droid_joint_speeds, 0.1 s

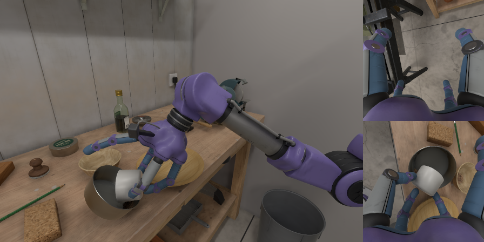R joints 28 -5 94 43 -109 117, 737 -166 83, 52 23 -83, 23 -97 -12, 68, tips 0 -37 179, 140 0 161, -1 50 181, -32 0 179. L joints 17 109 134 -115 92 -67, 467 413 332, 41 15 -90, 15 -98 -9, 195, tips 0 110 179, 110 0 179, 0 -110 179, -110 0 179. Camera 565 177 402, 16 -91 -38, -98 -18 1

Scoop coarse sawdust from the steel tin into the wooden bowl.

[0.10, 0.00, -0.07, 0.02, -0.04, 0.03, 0.73, 0.000, 0.000, 0.000, 0.000, 0.000, 0.000, 0.000, 0.000, 0.000, 0.000, 0.000, 0.000, 0.01, -0.01, 0.00, -0.01, 0.02, -0.01, 0.00, 0.000, 0.000, 0.000, 0.000, 0.000, 0.000, 0.000, 0.000, 0.000, 0.000, 0.000, 0.000]
